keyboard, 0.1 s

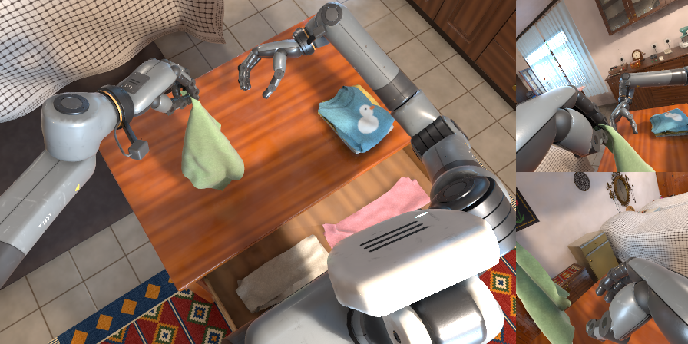R -13 842 533, -37 48 -80, -91 0 42, 38, tips 17 20 124, 26 74 125, 6 74 124, -15 74 121. L -131 648 386, 37 91 20, -40 35 -85, 0, tips 15 -48 120, 24 -55 125, 6 -56 124, -13 -50 121. Base. Camera 1834, -1 93 36, 100 1 0

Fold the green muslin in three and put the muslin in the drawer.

R> a1 s2 x1 L> a1 f1 e2
